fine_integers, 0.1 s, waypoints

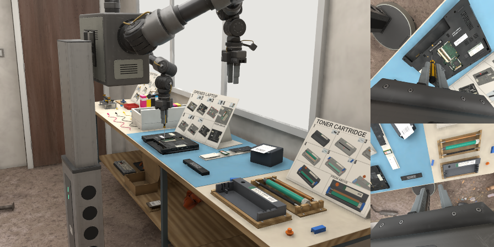R 448 -291 1242, 0 0 -100, 0 -100 0, 30. L 412 279 955, 0 0 -100, 84 55 1, 14. Base. Camera -498 -1609 1457, 47 85 -24, 88 -48 0
44827,-29129,124159,31411,-78,31,2990,41242,27895,95538,14963,27612,83,1356,0,0,0

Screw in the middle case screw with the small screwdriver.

44945,-29121,124137,31386,-191,-100,2990,41181,27952,95226,24075,20159,-14,0,4,3,-11
